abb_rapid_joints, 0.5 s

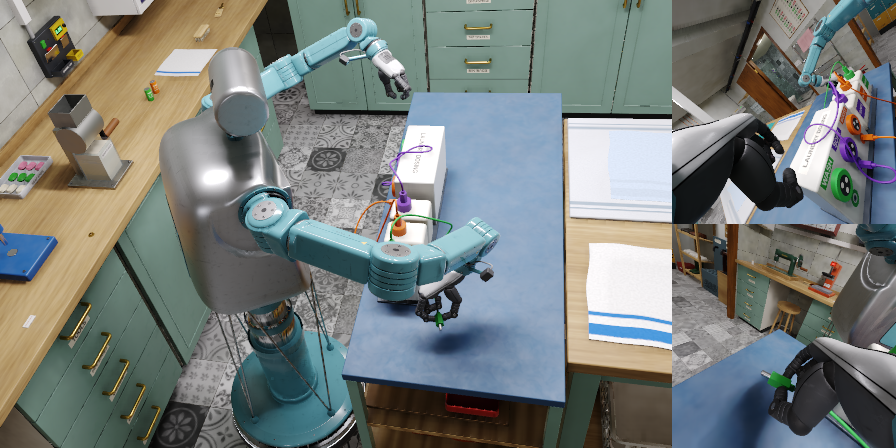R joints 105 60 -122 90 109 -106 -125, 344 -446 936, -14 -36 -92, -93 36 0, 3, tips 18 34 105, 19 59 107, 6 45 63. L joints 78 42 -48 86 107 -72 -37, 544 142 1131, 8 -33 -94, -24 91 -34, 14, tips 17 -27 107, 17 -68 107, 6 -44 74. Torso joints 314. Base. Camera -39 -1258 2158, 17 70 -69, 92 -36 -15
T_ROB_R: MoveAbsJ [105.5,60.4,-122.1,89.6,109.4,-105.5,-125.3], vmax, fine, tool0;
T_ROB_R: g_MoveTo 2.7;
T_ROB_R: Set_thumb [17.9,34.2,105.4];
T_ROB_R: Set_index [18.6,59.4,107.0];
T_ROB_R: Set_middle [6.3,44.6,63.1];
T_ROB_L: MoveAbsJ [78.5,41.8,-47.7,86.3,107.2,-72.0,-37.0], vmax, fine, tool0;
T_ROB_L: g_MoveTo 14.1;
T_ROB_L: Set_thumb [17.4,-26.9,106.7];
T_ROB_L: Set_index [17.4,-67.9,107.2];
T_ROB_L: Set_middle [6.4,-44.1,73.7];
Set_torso [314.4];
Set_base [0.0,0.0,0.0];

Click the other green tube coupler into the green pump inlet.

T_ROB_R: MoveAbsJ [116.1,66.4,-116.7,106.3,105.5,-109.9,-115.9], vmax, fine, tool0;
T_ROB_R: g_MoveTo 0.0;
T_ROB_R: Set_thumb [20.6,54.4,92.4];
T_ROB_R: Set_index [22.7,38.5,93.8];
T_ROB_R: Set_middle [6.3,44.6,63.0];
T_ROB_L: MoveAbsJ [78.5,41.8,-47.7,86.2,107.2,-72.1,-37.0], vmax, fine, tool0;
T_ROB_L: Set_thumb [17.2,-26.8,106.7];
T_ROB_L: Set_index [17.4,-67.8,107.2];
T_ROB_L: Set_middle [6.5,-44.1,73.8];
